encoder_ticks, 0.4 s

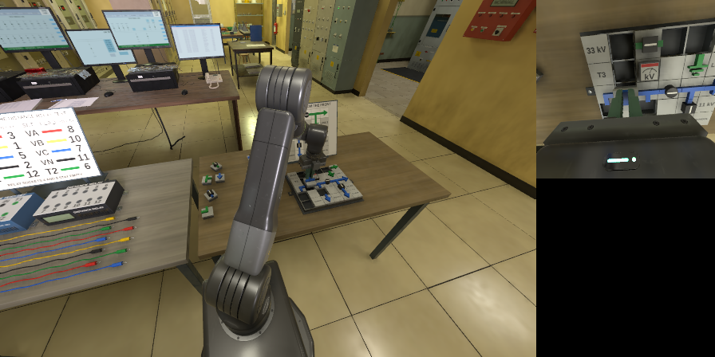R joints 37 47 75 0 58 -35, 469 -389 878, 0 0 -100, -3 -100 0, 9. Torso joints 422. Base. Head -16 43. Camera -89 -25 1469, 70 -20 -69, -28 -96 0
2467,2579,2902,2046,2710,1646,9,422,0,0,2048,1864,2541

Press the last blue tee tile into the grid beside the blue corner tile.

2469,2584,2907,2046,2700,1645,0,422,0,0,2048,1864,2541
